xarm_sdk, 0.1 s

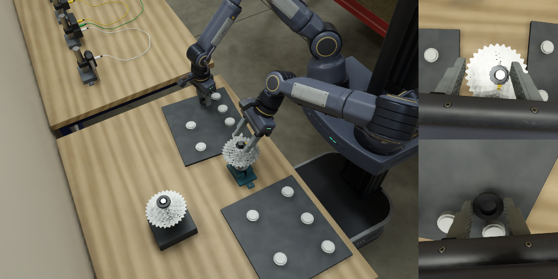R 481 -359 48, 0 0 -100, 24 -97 0, 40. L 511 9 212, 54 -4 -84, -7 -100 0, 59. Base. Camera 844 630 1123, -21 -58 -78, -90 44 -8
right.set_servo_cartesian([481.1, -359.3, 47.8, 180.0, -0.1, 13.7])
right.set_gripper_position(307)
left.set_servo_cartesian([510.9, 8.8, 212.1, 180.0, -32.6, -3.9])
left.set_gripper_position(459)
base.move(0.0, 0.0, 0.0)

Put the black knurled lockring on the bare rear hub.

right.set_servo_cartesian([482.8, -331.4, 78.0, 180.0, -0.1, 19.7])
right.set_gripper_position(232)
left.set_servo_cartesian([523.1, 60.5, 218.4, 180.2, -33.0, -2.5])
base.move(-0.1, 0.2, 0.0)
